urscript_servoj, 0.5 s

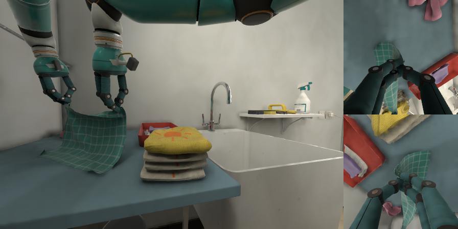R joints 125 18 -72 69 84 -89 -78, 538 142 163, 33 6 -94, -86 42 -28, 0, tips 0 -2 145, 12 7 148, -12 -3 145. L joints 134 25 124 51 -106 -88 113, 652 377 186, 21 -17 -96, 88 -39 26, 0, tips 0 0 142, 12 -2 147, -12 4 144. Torso joints 430. Base. Head -3 3. Camera 194 -5 154, 100 -5 -5, -5 -100 0
servoj([2.1811, 0.3204, -1.2564, 1.1957, 1.4695, -1.5496, -1.3659]) # right
rq_move(255) # right
set_thumb([0.000, -0.002, 0.145]) # right
set_index([0.012, 0.007, 0.148]) # right
set_middle([-0.012, -0.003, 0.145]) # right
servoj([2.3426, 0.4335, 2.1718, 0.8988, -1.8469, -1.5437, 1.9705]) # left
rq_move(255) # left
set_thumb([0.000, 0.000, 0.142]) # left
set_index([0.012, -0.002, 0.147]) # left
set_middle([-0.012, 0.004, 0.144]) # left
set_torso([0.430])
set_base([0.000, 0.000, 0.0000])
set_head([-0.0509, 0.0497])

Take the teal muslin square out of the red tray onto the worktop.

servoj([2.0857, 0.3298, -1.3047, 1.1827, 1.3923, -1.4622, -1.4055]) # right
set_thumb([0.000, 0.012, 0.138]) # right
set_index([0.012, -0.006, 0.142]) # right
set_middle([-0.012, -0.010, 0.141]) # right
servoj([2.2095, 0.3972, 2.1434, 0.8314, -1.6990, -1.4883, 2.0009]) # left
set_thumb([0.000, -0.022, 0.127]) # left
set_index([0.012, 0.021, 0.133]) # left
set_middle([-0.012, 0.021, 0.134]) # left
set_torso([0.433])
set_base([0.000, 0.000, 0.0001])
set_head([-0.0491, 0.0515])
